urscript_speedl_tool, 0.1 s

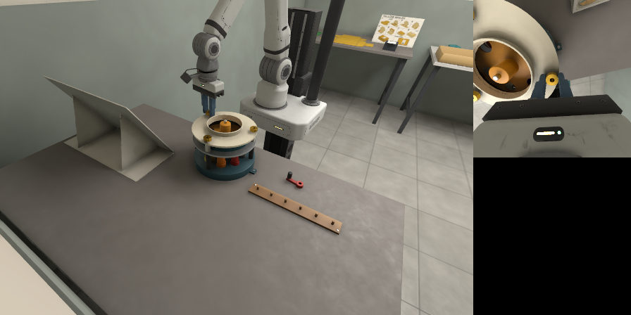R -85 410 772, 0 100 0, -76 0 65, 24. Base. Camera 578, 3 63 77, 100 -5 0

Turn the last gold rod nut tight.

speedl(in_tool([0.000, 0.000, 0.000, 0.00, 0.00, 2.10]), a=5)
rq_move(255)
set_base([0.000, 0.000, 0.00])
